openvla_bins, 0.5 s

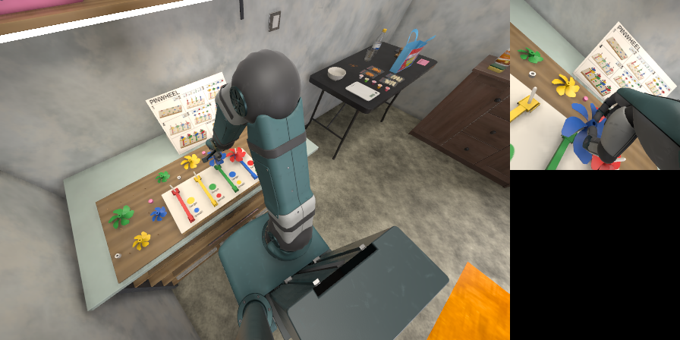R -183 -63 801, 1 55 84, -57 -68 45, 4, tips 18 33 107, 19 59 108, 7 45 62. Base. Camera 752, 0 -55 -84

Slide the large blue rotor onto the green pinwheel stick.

128 129 129 128 128 128 0 128 128 128 128 128 128 128 128 128 128 128 128
